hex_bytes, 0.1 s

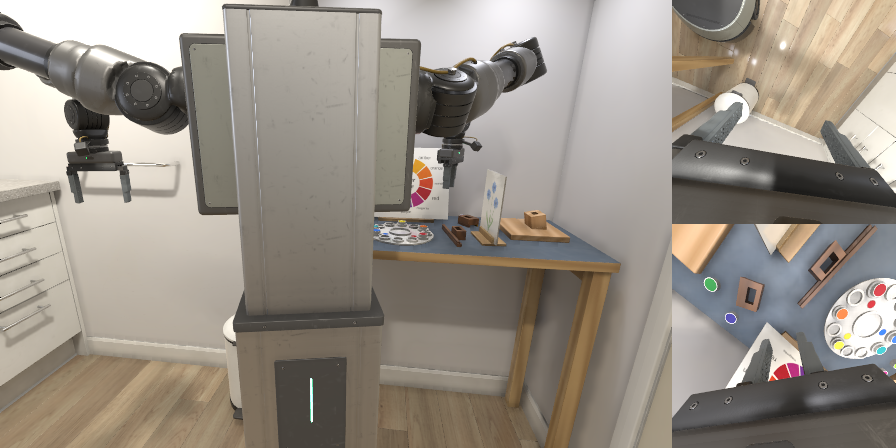R 385 204 1170, -1 100 0, -62 -1 -79, 35. L -612 196 894, 0 100 0, -100 0 -9, 110. Base. Camera 1170, 0 28 96, 100 0 0

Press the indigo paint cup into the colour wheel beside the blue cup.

8626F183980E7768C0AEC800800800800800800000800800800
